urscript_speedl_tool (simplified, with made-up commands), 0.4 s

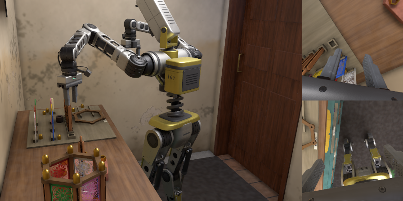R -117 302 1768, 0 100 0, 72 0 69, 110. L -341 404 1243, 0 100 0, -40 0 -92, 40. Base. Camera 633, 1 30 95, 100 -3 0

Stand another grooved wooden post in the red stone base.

right: speedl(in_tool([0.000, 0.000, 0.000, 0.00, 0.00, 0.00]), a=5)
right: rq_move(0)
left: speedl(in_tool([-0.158, -0.165, 0.012, -0.01, 0.00, 0.41]), a=5)
left: rq_move(162)
set_base([0.000, 0.000, 0.000])
